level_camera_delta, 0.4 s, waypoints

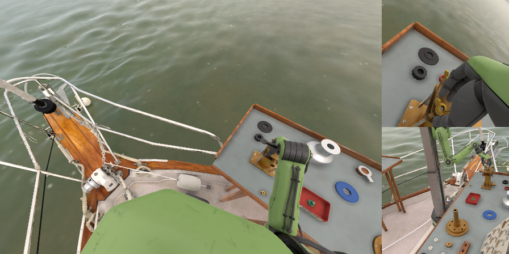R 387 579 245, 0 100 0, 68 0 73, 31, tips 15 24 125, 24 70 125, 7 70 125, -10 40 66. Base. Camera 772, 0 83 55, 100 0 0

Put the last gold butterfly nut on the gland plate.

R493471482500499500501t500500500i500500500m500501500r500500500 B500500500
